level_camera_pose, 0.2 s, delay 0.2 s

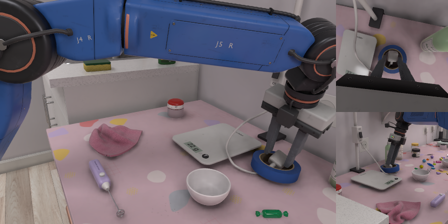R 277 314 509, 6 96 29, 62 19 -76, 43. Camera 365, 1 38 93, 100 -2 0
R569578377506596529562519424043

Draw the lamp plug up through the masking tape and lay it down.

R570582378506596529562519424043
